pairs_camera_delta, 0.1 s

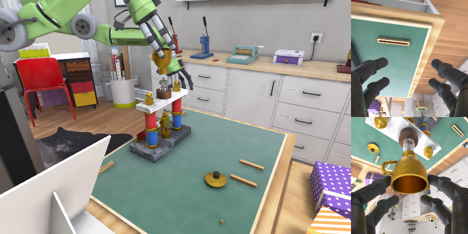R -26 -200 598, 54 75 38, -2 -44 90, 51, tips 18 -33 147, 18 34 147, -18 26 146, -18 -26 146. L 38 -116 932, 39 89 22, 46 -40 79, 68, tips 18 42 146, 18 -42 146, -18 -42 147, -18 42 146. Base. Camera 424, -1 -90 -45

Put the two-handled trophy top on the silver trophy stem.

R: position x=+0 y=+2 z=+0 rotation rx=+0.4 ry=-1.0 rz=+0.4 grip=-16 thumb thumb_x=+0 thumb_y=+8 thumb_z=-2 index index_x=+0 index_y=-12 index_z=-3 middle middle_x=+0 middle_y=-4 middle_z=-1 ring ring_x=+0 ring_y=+4 ring_z=-1 | L: position x=+0 y=+0 z=+0 rotation rx=+0.0 ry=+0.0 rz=+0.0 thumb thumb_x=+0 thumb_y=+0 thumb_z=+0 index index_x=+0 index_y=+0 index_z=+0 ring ring_x=+0 ring_y=+0 ring_z=+0 | base forward=+0 left=+0 turn_left=+0.0
